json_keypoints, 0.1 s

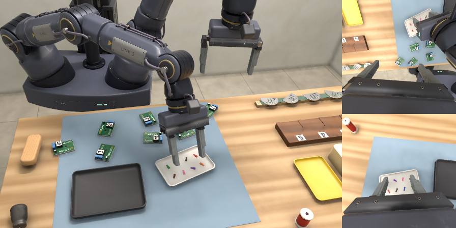R 525 347 60, 44 18 -88, 39 -92 0, 60. L 368 438 217, 0 0 -100, -1 -100 0, 110. Camera 1014 278 636, -75 3 -67, 1 100 4
{"right": {"points": [472.1, 325.0, 165.5, 509.2, 383.9, 59.8, 540.6, 310.1, 60.1]}, "left": {"points": [368.5, 438.6, 336.5, 367.5, 373.1, 216.8, 368.8, 503.1, 216.3]}}

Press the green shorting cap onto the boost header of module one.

{"right": {"points": [474.5, 295.4, 159.9, 513.1, 338.7, 52.9, 532.2, 303.3, 53.1]}, "left": {"points": [375.8, 428.9, 334.7, 368.0, 379.5, 216.7, 382.1, 468.3, 213.0]}}
